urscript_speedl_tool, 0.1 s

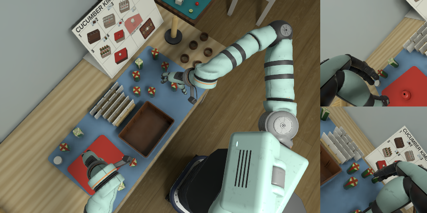R 63 889 376, 0 100 0, -86 0 50, 81, tips 13 -10 103, 18 89 104, 3 90 105. L -198 835 84, 1 100 -1, 80 -1 -60, 32, tips 13 -17 105, 18 -62 106, 4 -61 105. Base. Camera 1105, 1 95 31, 100 -1 0

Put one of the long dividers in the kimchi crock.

speedl(in_tool([-0.210, 0.069, 0.157, -0.04, -0.07, -0.12]), a=5) # right
rq_move(0) # right
set_thumb([0.000, 0.000, 0.000]) # right
set_index([0.000, 0.000, 0.000]) # right
set_middle([0.000, 0.000, 0.000]) # right
speedl(in_tool([0.180, -0.177, 0.131, 0.00, 0.00, 0.00]), a=5) # left
rq_move(201) # left
set_thumb([0.000, -0.023, 0.000]) # left
set_index([0.000, -0.029, 0.001]) # left
set_middle([0.000, -0.034, 0.001]) # left
set_base([0.000, 0.000, 0.00])
